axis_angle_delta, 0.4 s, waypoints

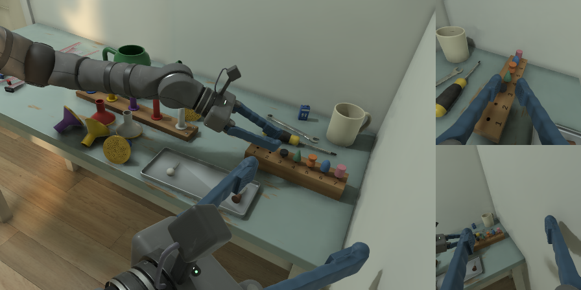R 555 -266 1096, 94 34 -11, 33 -94 -4, 124. L 755 66 895, 78 -50 -38, -56 -83 -5, 26. Camera 380 -441 1359, 33 71 -63, 93 -37 7

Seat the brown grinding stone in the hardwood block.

right position: 0.0 0.0 0.0; rotation: -0.31 0.04 -0.95 0.1
left position: -3.1 -0.9 0.5; rotation: 0.56 -0.02 -0.83 27.1; gripper: 2.6
